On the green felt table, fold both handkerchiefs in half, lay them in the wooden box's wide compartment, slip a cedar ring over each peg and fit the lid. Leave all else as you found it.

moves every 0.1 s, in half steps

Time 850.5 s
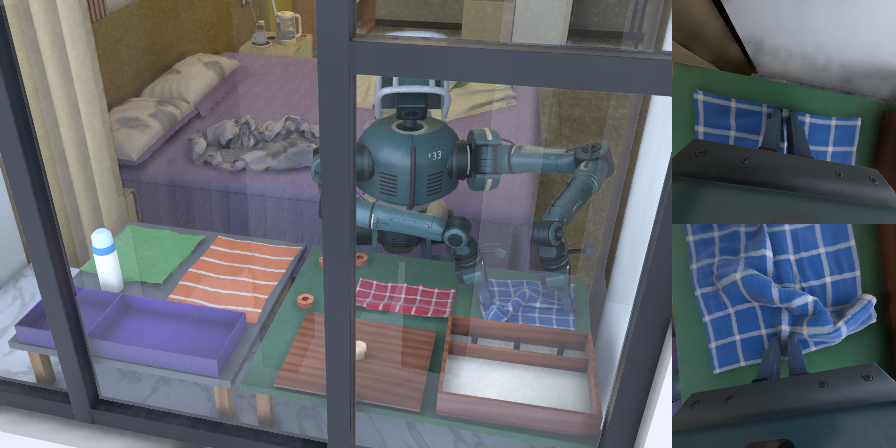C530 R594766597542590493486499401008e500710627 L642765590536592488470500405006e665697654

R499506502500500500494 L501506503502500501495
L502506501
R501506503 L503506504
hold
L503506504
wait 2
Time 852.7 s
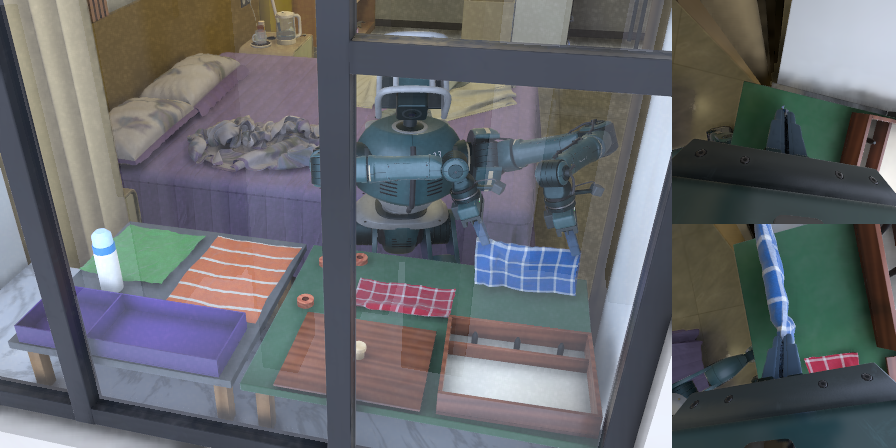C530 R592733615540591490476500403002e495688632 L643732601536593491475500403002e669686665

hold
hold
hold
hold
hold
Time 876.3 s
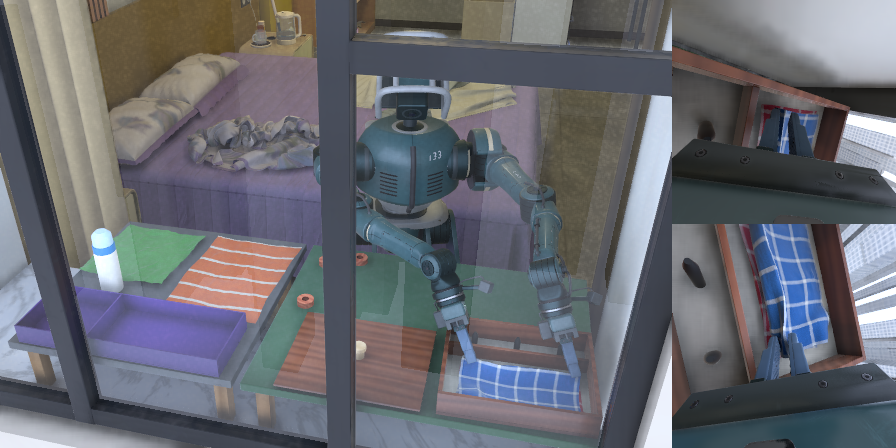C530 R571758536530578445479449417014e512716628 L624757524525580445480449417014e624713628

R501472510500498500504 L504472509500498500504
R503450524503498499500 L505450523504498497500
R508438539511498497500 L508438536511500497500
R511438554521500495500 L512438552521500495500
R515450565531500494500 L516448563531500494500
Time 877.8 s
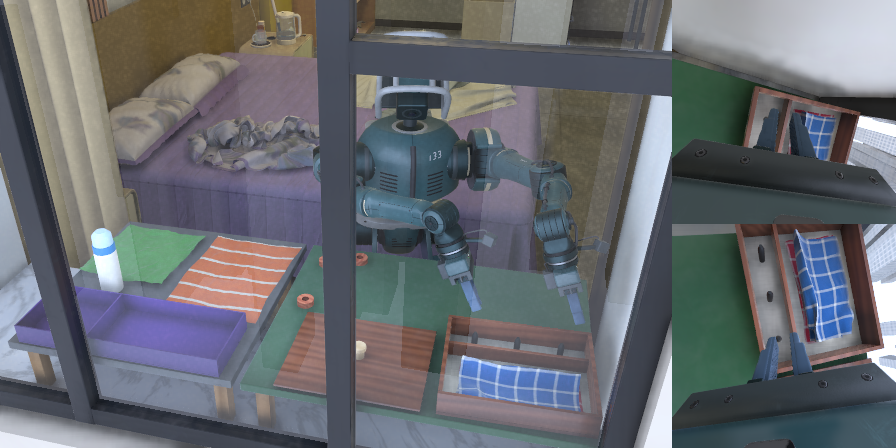C530 R575738555536588469478476405018e508704629 L628737543532590470478476405018e630698631

R492518452478502506500 L484516455478500506500
R487524432468502508500 L478522436468500508500
R486528417461500508500 L473528421461500508500e481524489
R484530412458500509500 L470530417458500509500
R486540422463502509500 L472540426464500508500
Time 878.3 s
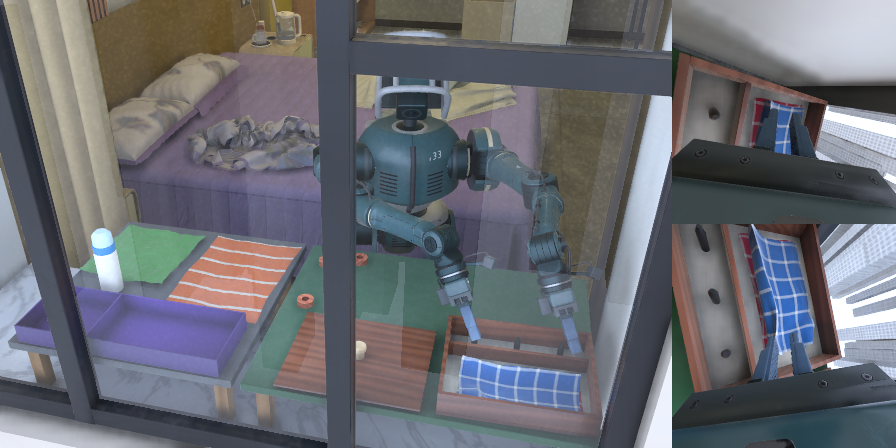C530 R572745536530577443480447418018e512709629 L622744524525578443481447418018e625704629

R490550440473502508500 L482552442474500506500
R495556468 L490558469
R500554496503500499500 L499554497503500499500
R505538521516500495500 L505538523516500495500
R510522540524500493500 L507522538524500493500
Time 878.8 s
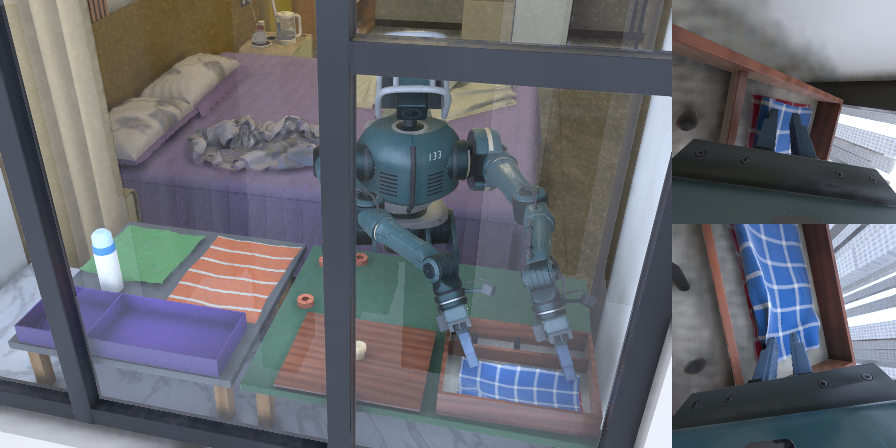C530 R572757533529576443480446418018e519716630 L621757522526578443480447418018e619713627

R509510537523500495500 L509510537523500495500
R504504525516500495500 L504504525515500497500
R505490516508500498500 L504490514507500499500
R500472512 L503472511503500499500
R507446520505500498500 L506444522505500498500
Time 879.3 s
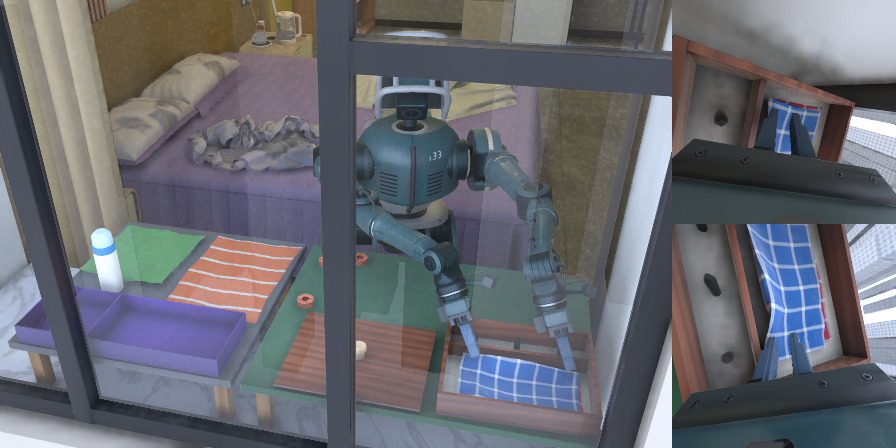C530 R573754539531581451479456413018e516714629 L622754528527583452479456413018e622710627

R509428534511500497500 L510428535511500497500
R514426553521498495500 L513428551521500495500e513448509
R514442562531498494500 L514444562531500494500
R512462552528500495500 L512462552528500495500
R509480534518500496500 L508480532518500496500
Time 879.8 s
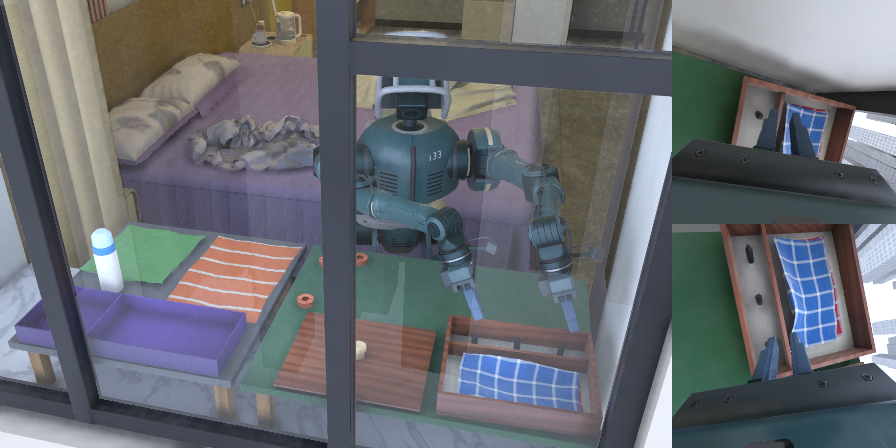C530 R576739552535588468477475406018e515705630 L625739540531590469478475406018e625700630

R505492516 L503492515
L499498506503500499500
hold
hold
hold
hold
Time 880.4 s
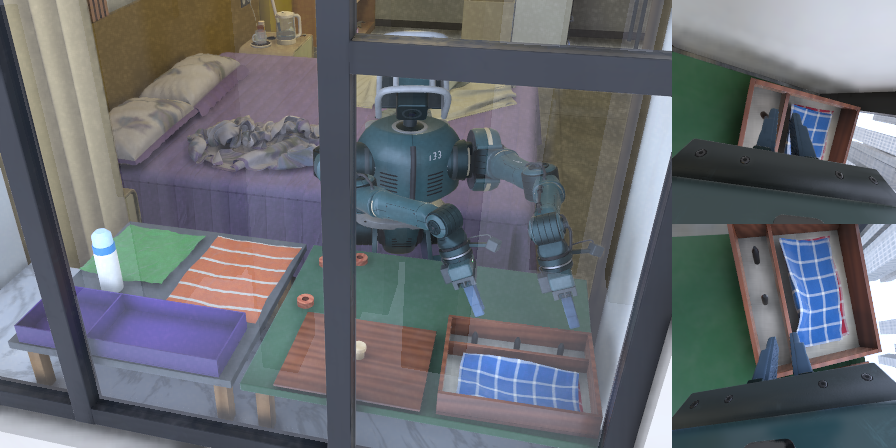C530 R577738553536588470477477405018e515704630 L626738542532590471478478405018e625699630

R490500506 L495502497501506498500
R474498513502498501500 L489502496502514496505
R447496526505496503500 L479504493503526495500
R429496539507494504503 L471508491502538492505
R412496548508494507500 L462510491503548490500
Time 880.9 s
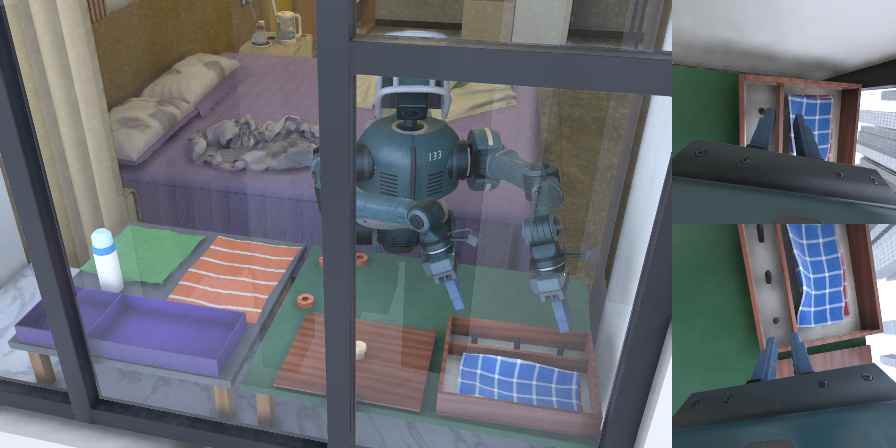C530 R564738560535590474481480404021e498704628 L620739540529590466455481413028e625699630

R405494553508492507500 L457510490503552490504
R402494554510492508500 L457510488505554491500
R402494554510492508500 L457510488505554491504
R402494554510492508500 L456510489503554490500e498500499
R402494554510492508504 L456510489503554490505
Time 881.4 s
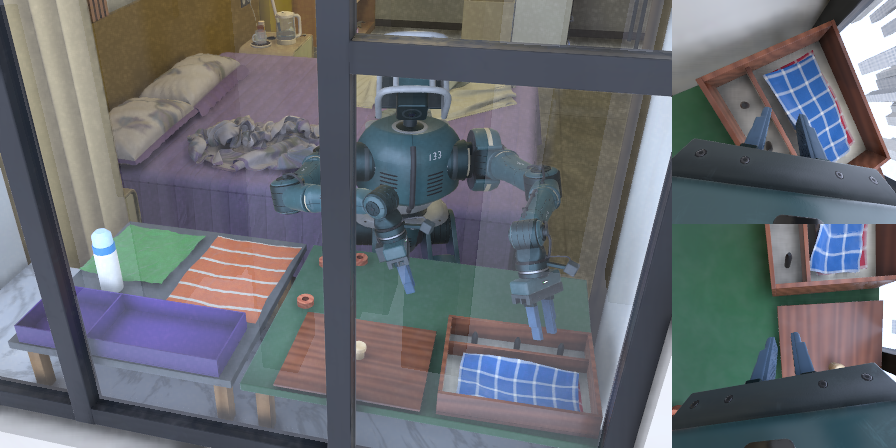C530 R538736574530594483489486402021e471705632 L608742537517589458417490445040e626701630

R402494554510492508500 L455510491503554490500
R403494552510492508500e423494540 L455512491505552491504
R403494552510492508500 L456516489505552491500
R402494554510492508500 L455522487503550490500
R402494554510492508500 L466540484501538494500
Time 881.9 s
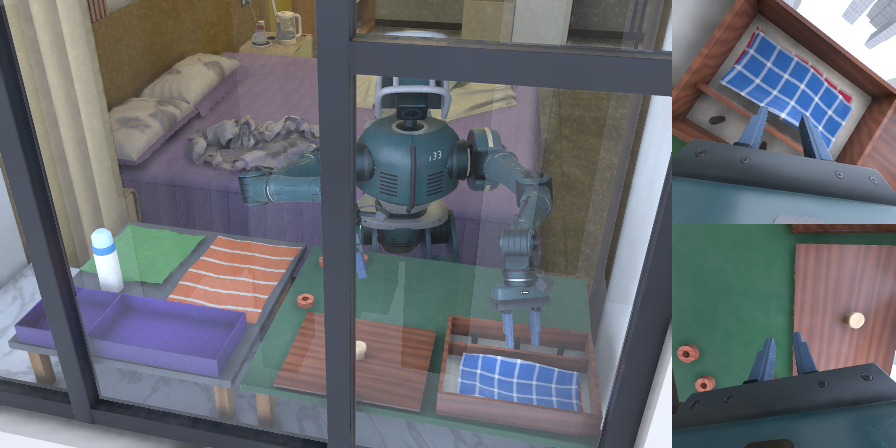C530 R512735588525597493496494400025e450704643 L596747534504590456401500490045e621704628

R403492552508492507504 L477556483502520496500
R403494552508492507500 L490556490501508498500
R403494552510492508500 L497546501
R409494550510492508500 L503536506
R420494543508494507500 L503528506
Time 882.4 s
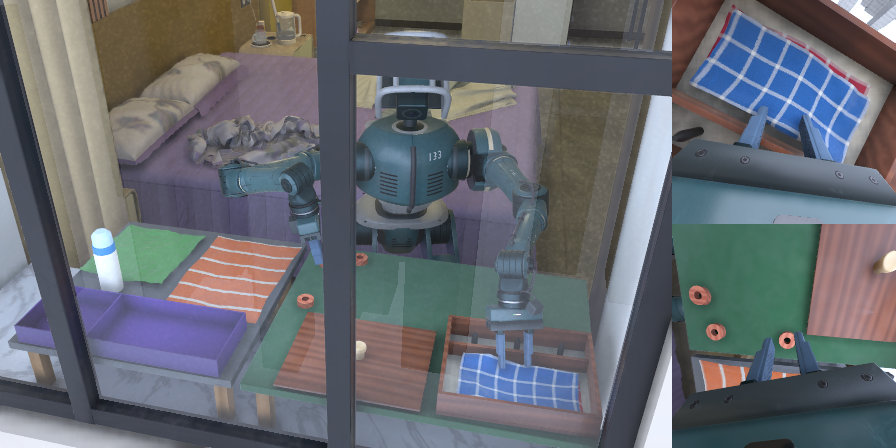C530 R487733602519598501503501400029e435706656 L595760533503590456400501496045e619711627

R442496532506496506500 L502504505
R466498520 L501480507
R484498509502498501500 L501450510502500501500e508464507
L501432519504500502500e512456507
L501428532509500500500
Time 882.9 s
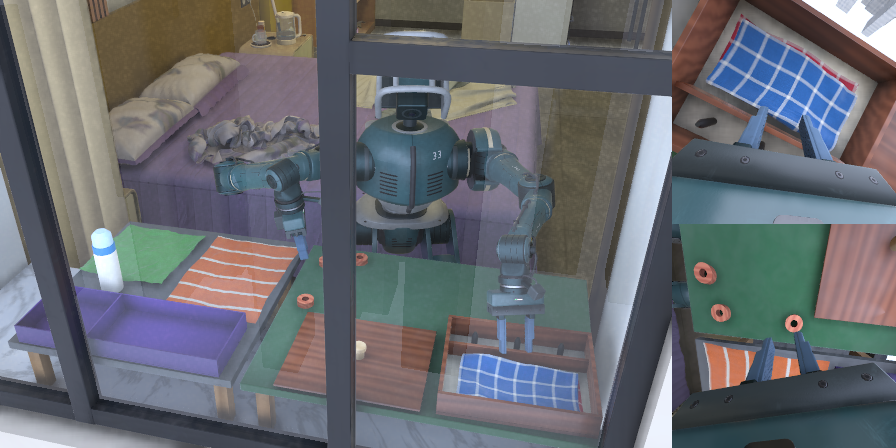C530 R480733606518598504505503400029e431707662 L595749536502591458400500496045e622706628

L502438542514500499500
L502454538513500500500
L502472526509500500500
hold
L498498504502500501500
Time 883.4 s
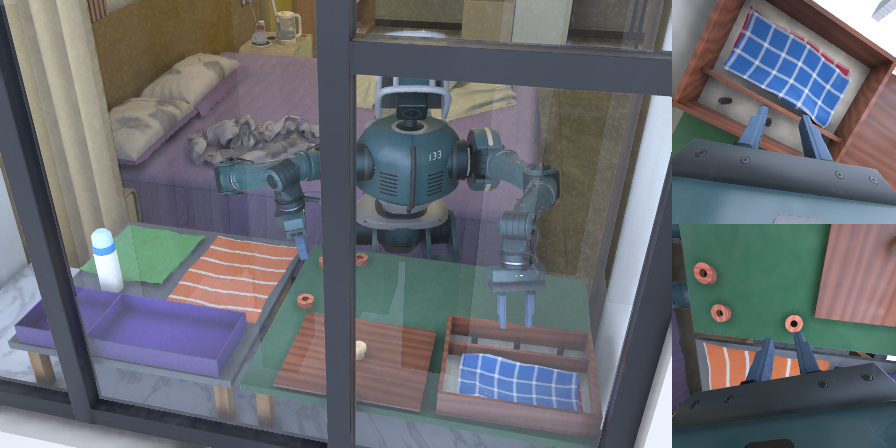C530 R480733606517598504505503400029e431707661 L595741543502594465400501496045e625700630

hold
L500500500
B500500499
B500499492
B500496479
B501494463
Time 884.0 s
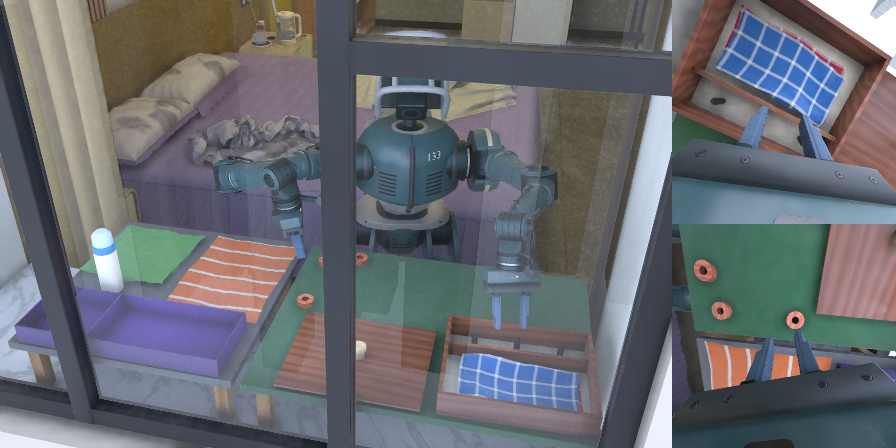C530 R477733608517598504503503400029e429707665 L590741542501594466400500498045e622700628

B501491449
B501490439
B501489433
B501488429
B501488430
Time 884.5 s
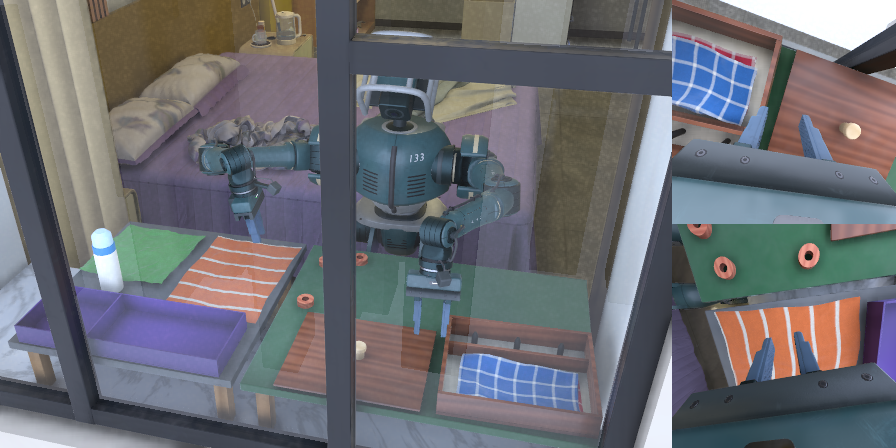C530 R448733628518598499480503402029e415707694 L543741538493594467402500521045e594700614

B501489432
B501490440
L501500498500500500500 B500492451
B500494463
B500496478
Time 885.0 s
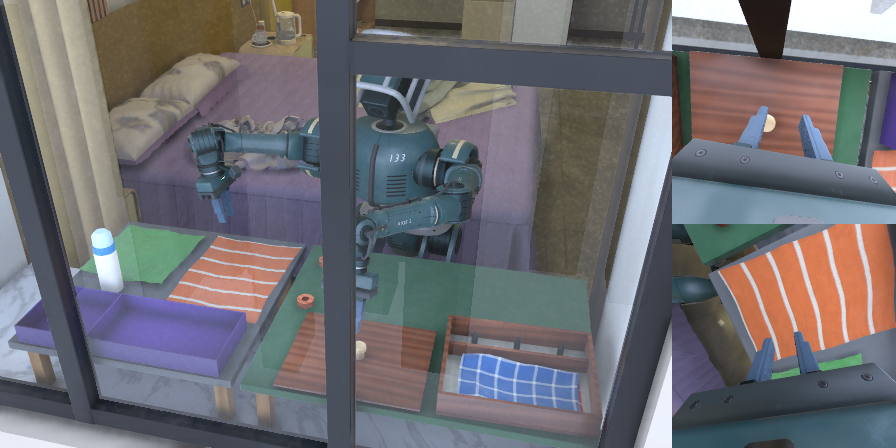C530 R427733652518598496460503409029e409707723 L501741544487594469409501541045e566700608

L503500499
hold
hold
hold
hold
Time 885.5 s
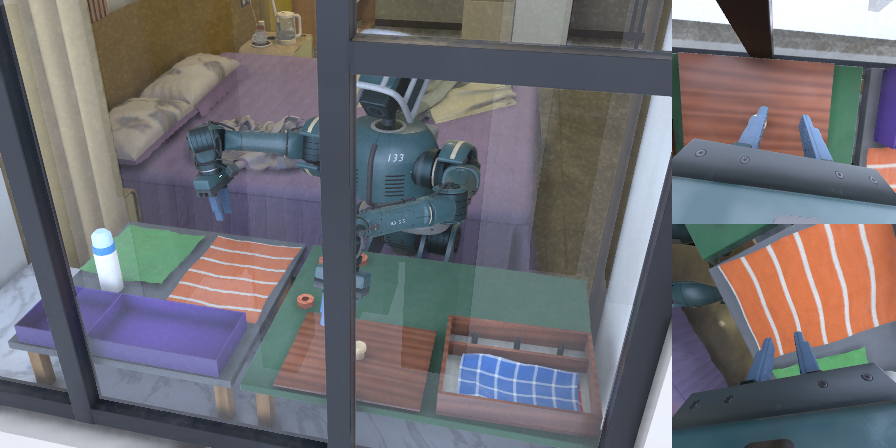C530 R426733653517598496459503409029e408707725 L499741545486594469409500542045e565700607

L496502511500498500503
L492506527503494499504
L484512550505488498500
L475518571505482498503
L470524588507480499500
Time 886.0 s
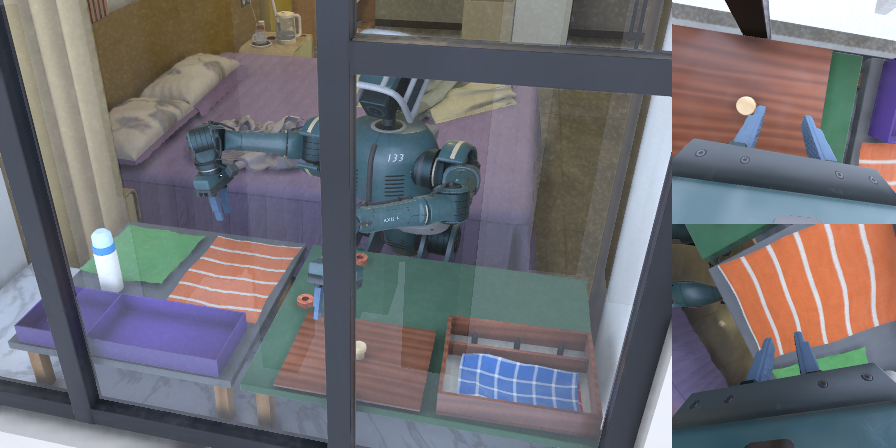C530 R426733653517598496458503409029e408707725 L495743555489595470406500534052e566699607

L468526596507478499503
L466526600508478498500e483494507
L464524599508478498500e474492511
L466524600510476499500e469498510
L466526600510476499505e468502512
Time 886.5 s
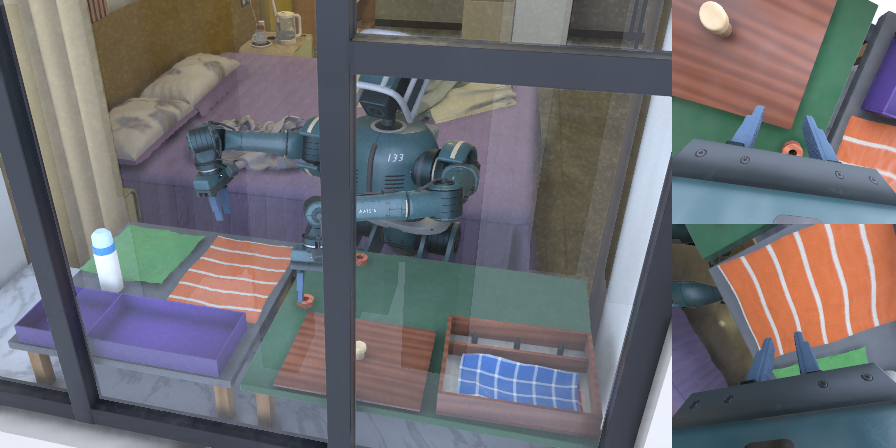C530 R426733653517598496458503409029e408707725 L486750582496597476401499514055e561699609

L468524592508480498500
L471522582508482498500
L479516559507486499500
L488508534504492500500
L496504516502496501500
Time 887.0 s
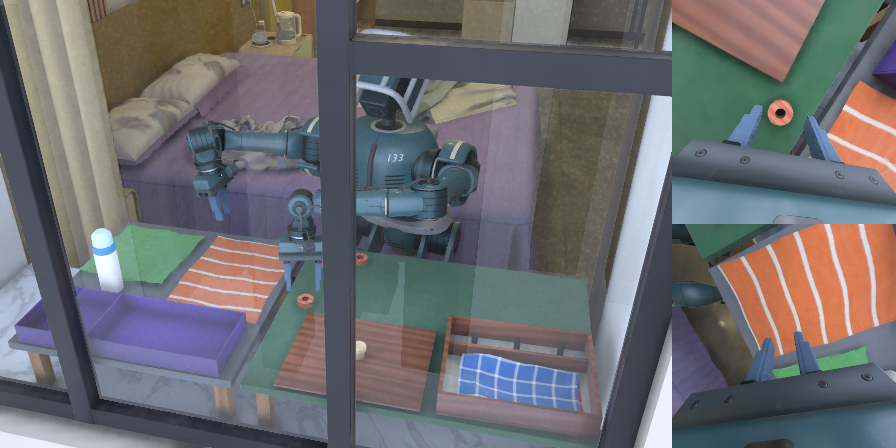C530 R426733653517598496458503409029e408707725 L479755600500598481400500499060e554700612

hold
hold
hold
L501508498
L503520499
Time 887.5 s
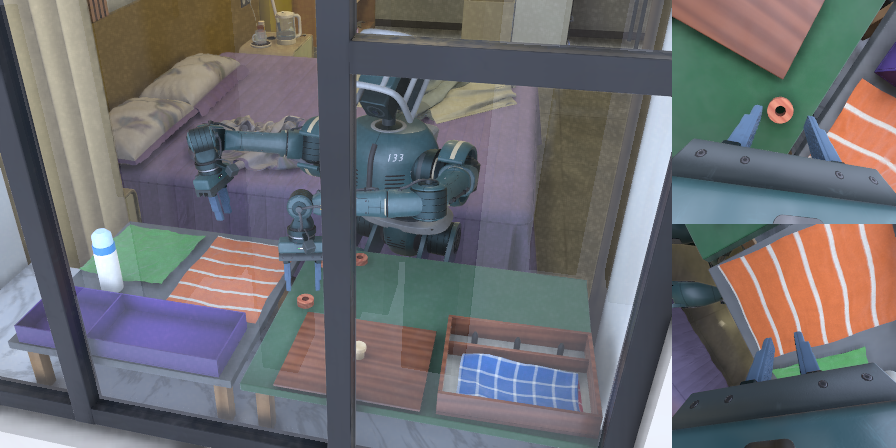C530 R426733653517598496458503409029e408707725 L479756601500598481400500499060e554700612

L504536500
L504546500
L503540499
L503526499e498504499
L500512500498500499500e499498502
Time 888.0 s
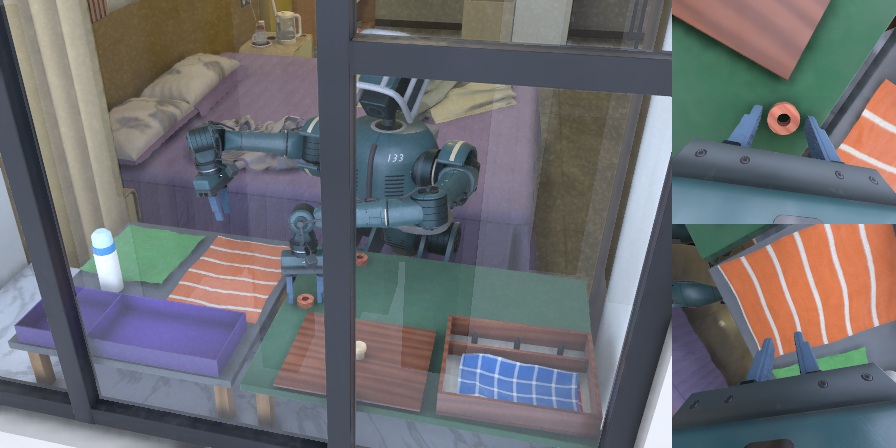C530 R426733653517598496458503409029e408707725 L480765601500598481400500499060e554704610

L500504500
hold
L500500500500500500492
hold
hold
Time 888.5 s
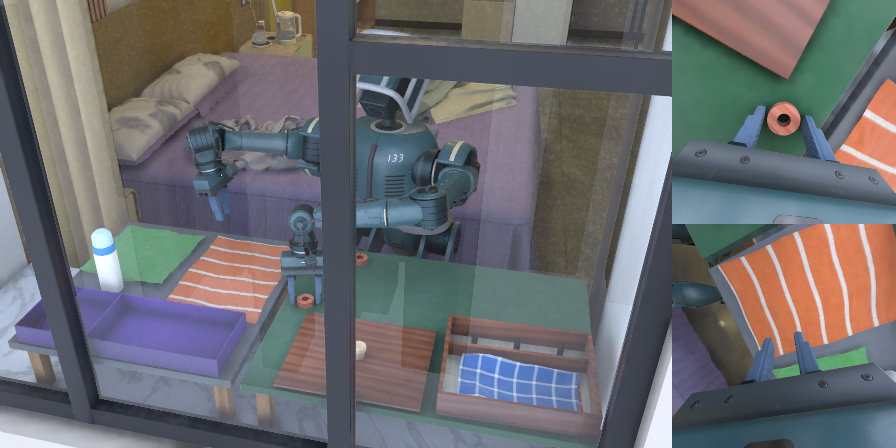C530 R426733653517598496458503409029e408707725 L480766601501598481400500499052e554704611

hold
L500498500500500500460
L500498500500500500460
L500500500500500500460
L500500500500500500490
L500500500500500500490
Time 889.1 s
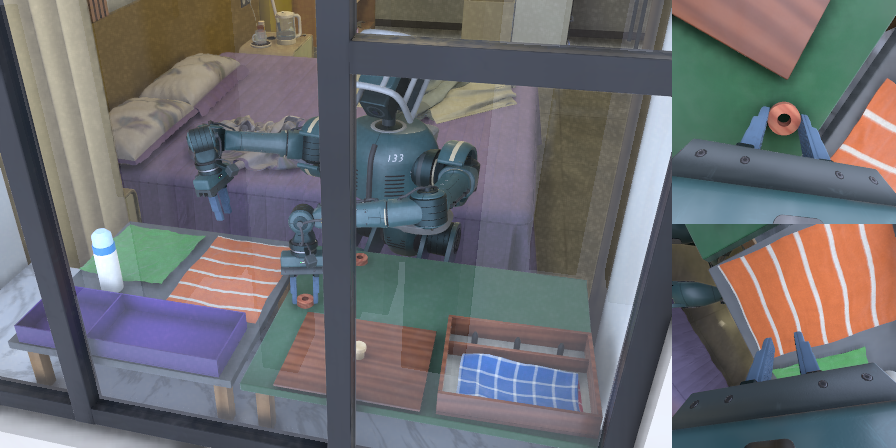C530 R426733653517598496458503409029e408707725 L480765601501598481400500499041e554704611

L500500500500500500490
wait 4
L501488498
L504474497
L521456491
L541446484
